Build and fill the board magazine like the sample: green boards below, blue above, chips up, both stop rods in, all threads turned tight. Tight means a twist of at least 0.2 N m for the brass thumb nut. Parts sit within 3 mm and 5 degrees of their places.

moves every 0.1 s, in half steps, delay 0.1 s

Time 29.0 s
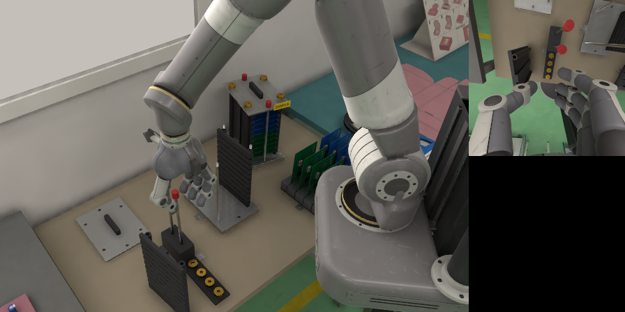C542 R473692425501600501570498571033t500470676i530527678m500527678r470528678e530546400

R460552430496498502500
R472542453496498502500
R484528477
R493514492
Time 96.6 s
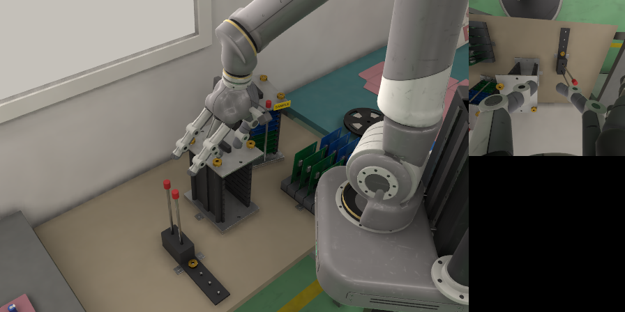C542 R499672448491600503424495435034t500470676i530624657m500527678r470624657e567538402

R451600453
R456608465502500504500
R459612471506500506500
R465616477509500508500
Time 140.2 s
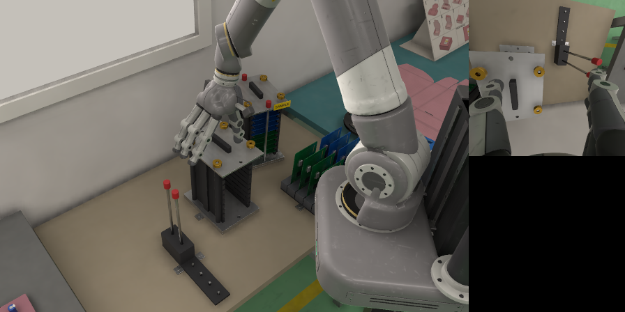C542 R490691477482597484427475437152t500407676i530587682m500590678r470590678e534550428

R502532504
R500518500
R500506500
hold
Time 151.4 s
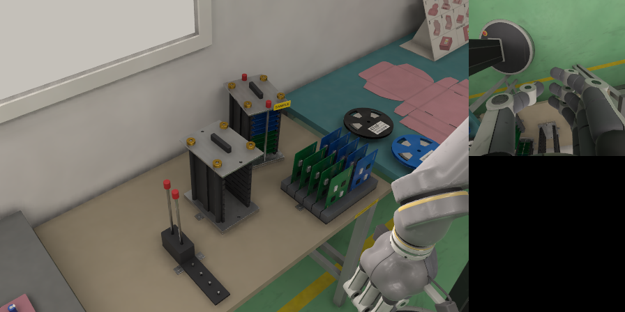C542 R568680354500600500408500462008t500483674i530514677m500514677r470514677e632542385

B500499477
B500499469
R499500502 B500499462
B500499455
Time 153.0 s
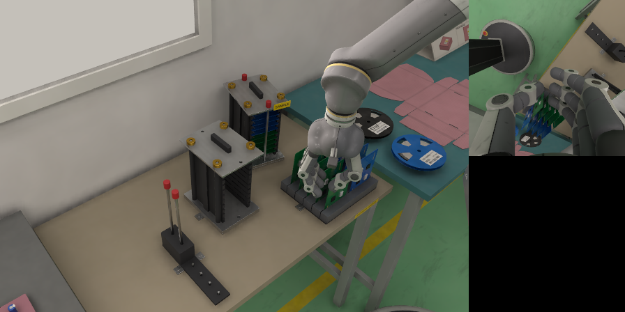C542 R557680435500600500405500533008t500483674i530514677m500514677r470514677e625542414

B499499423
B499499425
B499499428
B499499433
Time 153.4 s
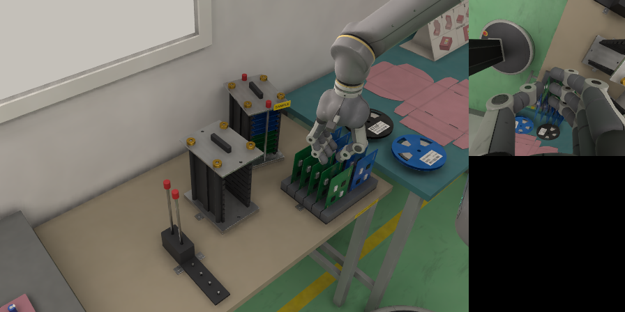C542 R566680460500600500416500554008t500483674i530514677m500514677r470514677e627542424

B499499438
B499499443
B499499449
B499499456
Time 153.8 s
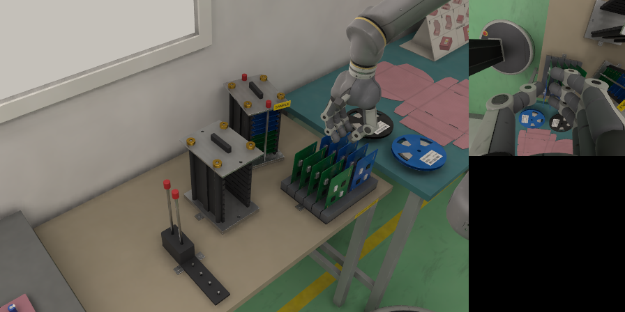C542 R578680479500600500427500569008t500483674i530514677m500514677r470514677e631542432

R498500499 B499499463
B499499470
B500499478
B500499486
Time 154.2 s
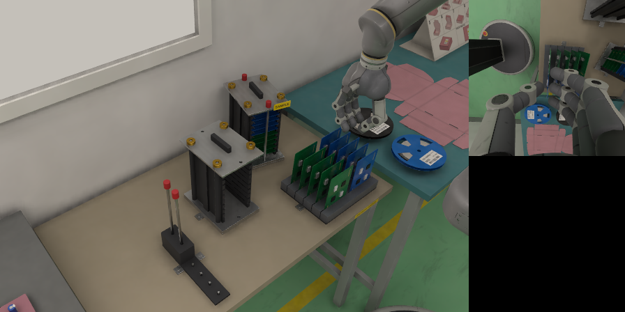C542 R586680488500600500435500576008t500483674i530514677m500514677r470514677e634542436

R498500499 B499499494
hold
hold
hold
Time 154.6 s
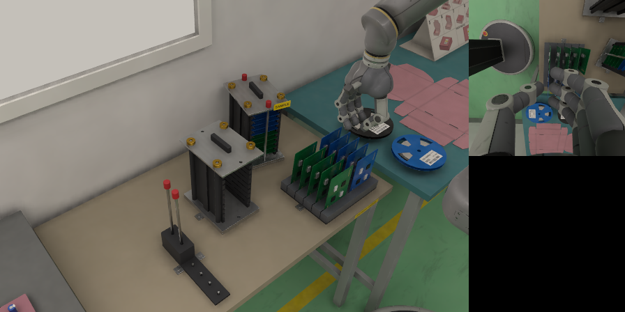C542 R587680489500600500437500577008t500483674i530514677m500514677r470514677e635542437

hold
hold
B500500500
R500506500e500506500
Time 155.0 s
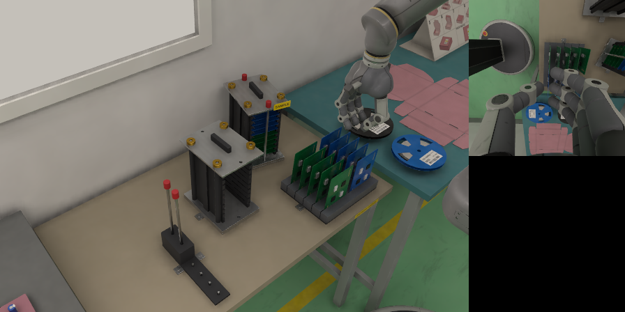C542 R587680489500600500437500577008t500483674i530514677m500514677r470514677e635542437

R500518500e500518500
R500532500e500532500
R500544500e496540502
R500550500e493542505
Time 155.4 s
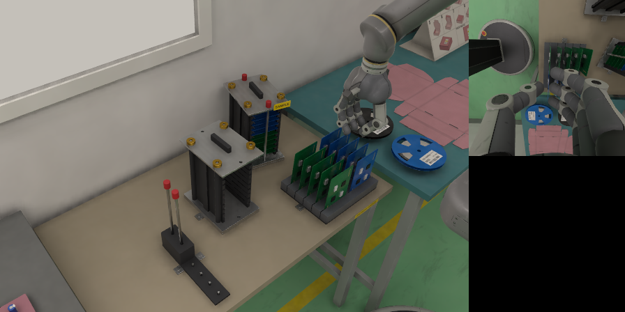C542 R587686489500600500437500577008t500483674i530514677m500514677r470514677e635546437

R500546500e496540502
R500538500e501540498
R500538500e503540499
R500538500e503540499
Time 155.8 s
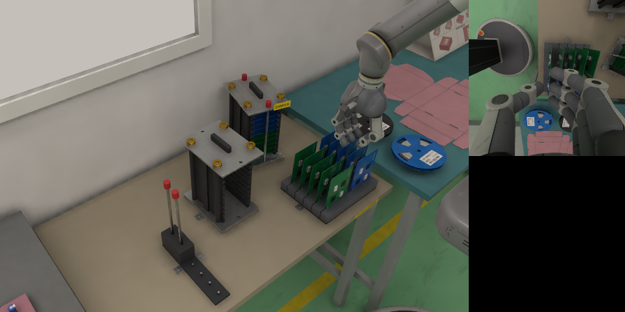C542 R587696489500600500437500577008t500483674i530514677m500514677r470514677e634555438

R499538502e501540498
R500540500e500540500
R500538500e500540500
R500534500e504538498
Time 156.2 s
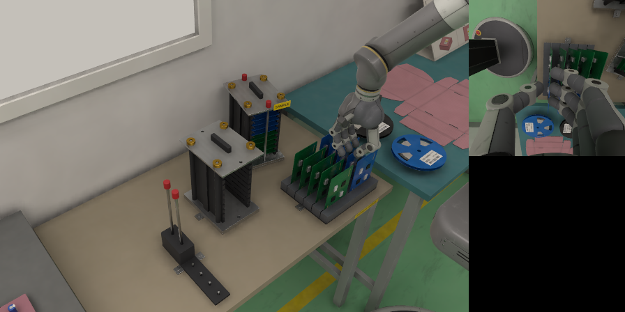C542 R587705489500600500437500577008t500483674i530514677m500514677r470514677e634564438

R500522500e508532493
Re507516495
hold
hold
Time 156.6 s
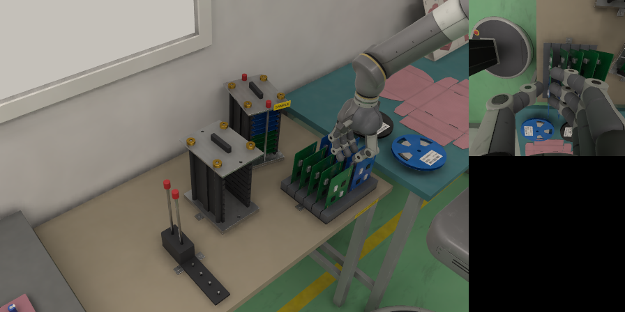C542 R587708489500600500437500577008t500483674i530514677m500514677r470514677e636571437

R500504500
hold
R500502500
R498510499
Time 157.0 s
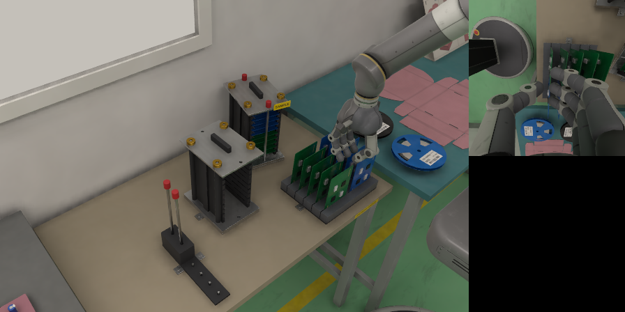C542 R587709489500600500437500577008t500483674i530514677m500514677r470514677e635570437

R494522499
R489536498
R488544497
R490536497
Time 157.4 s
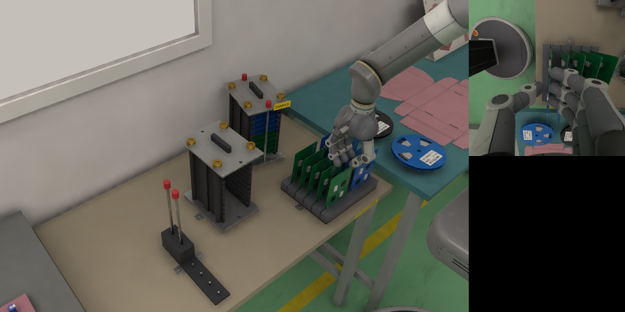C542 R585714489500600500437500577008t500483674i530514677m500514677r470514677e632572439

R497524498
R500510500
hold
R500500500
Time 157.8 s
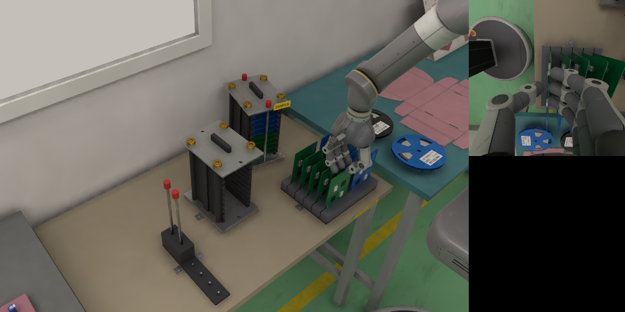C542 R584719488500600500437500577008t500483674i530514677m500514677r470514677e627574442

hold
R499502502t500502500i500499500m500499500r500499500
R496512507t500504499i500498500m500498500r500498500
R494522510i500498499m500498499r500498499
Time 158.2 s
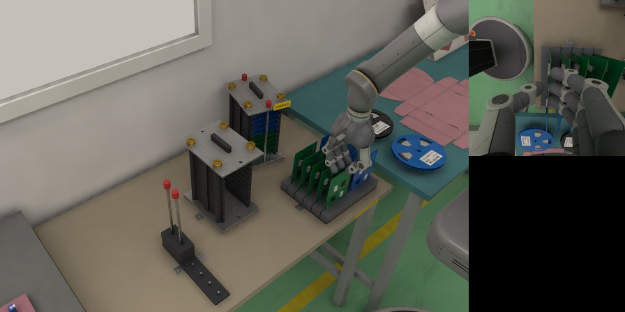C542 R584719489500600500437500577007t500483674i530514677m500514677r470514677e627574442

R496526507t500498502i500502501m500503501r500503501
R499524502i500503501m500503501r500503501
R500520500
R500516500
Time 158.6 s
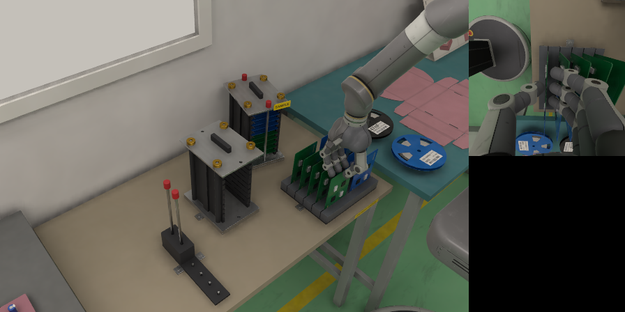C542 R583725490500600500437500577009t500483676i530515678m500515678r470515678e623576445

R500510500t500499500
R501508498t500501500i500500501m500500501r500499500
Rt500506500i500496500m500496500r500495500
Ri500496500m500495500
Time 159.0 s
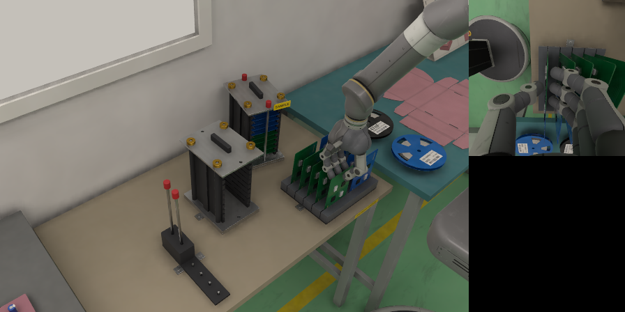C542 R583726490499600500437499577008t500483676i530514678m500514678r470514678e622577446

Rt500506500i500495500m500495500r500495500
Rt500505500i500496500m500495500r500495500
Rt500501499i500501500m500500499r500499500
Rt500510495i500497498m500496498r500496498
Rt500518491i500493496m500492496r500492496
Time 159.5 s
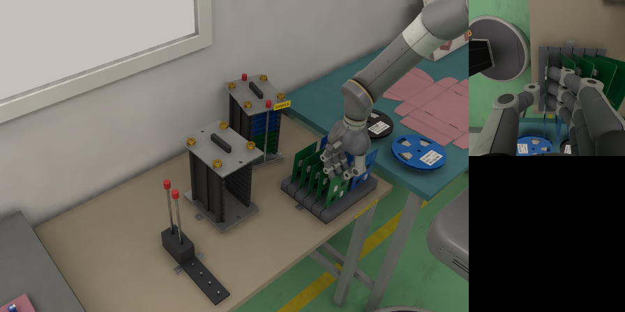C542 R583727490500600500437500577000t500487677i530510678m500510678r470510679e622577447

Rt500522488i500489495m500489495r500489494
Rr500489495
R500490500t500520489m500489495
R500478500
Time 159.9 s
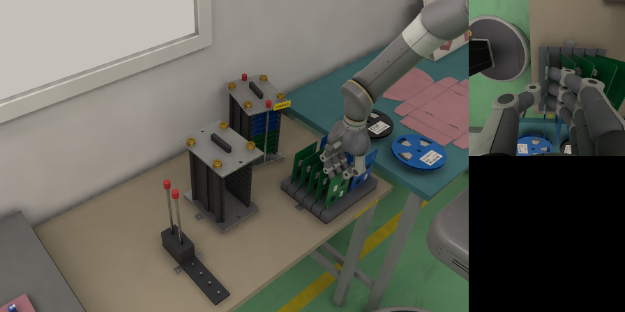C542 R583727490500600500437500577000t500490675i530509677m500509677r470509677e622578447

R499466495501496498500
R495456488501492494500
R486464469505478484500
R473482443510460476500
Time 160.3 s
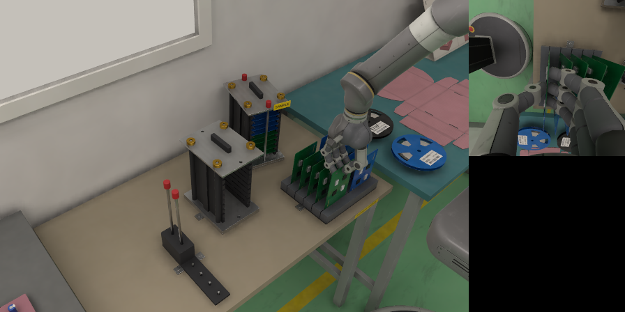C542 R583719488503600501433501574000t500490675i530509677m500509677r470509677e625575442

R465500424514446469500
R463508416515440462500
R462512418517438463500
R462514422517438466500
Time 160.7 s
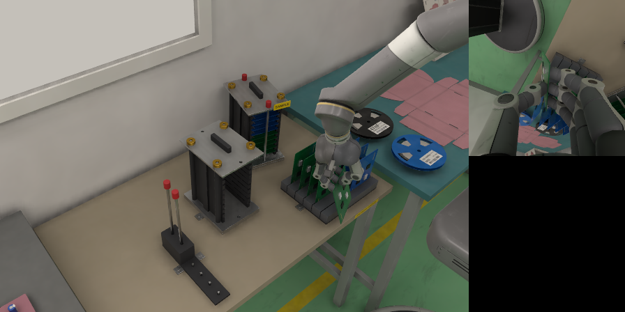C542 R576719472524596517410515541000t500490675i530509677m500509677r470509677e618576433

R464518426519438467500
R465520433520438470500
R465524440522436471500
R465526445522436474500
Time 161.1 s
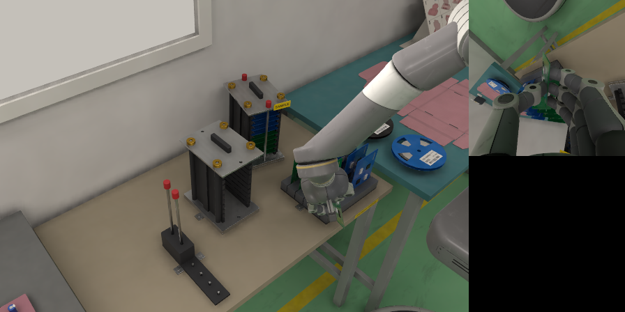C542 R568723457531584544406535500000t500490675i530509677m500509677r470509677e605582420

R465528449524436475500
R467530458526436476500
R466532464528436477500e467556406
R467536469529438478500
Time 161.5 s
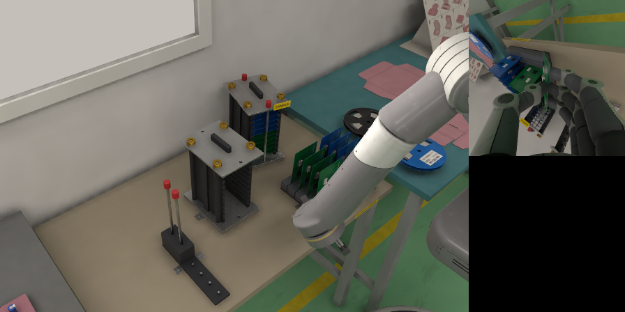C542 R560729447517568571424555465000t500490675i530509677m500509677r470509677e594592403

R467538474532438477500
R467540481532438477500
R468542488532438477500
R468544495535440476500
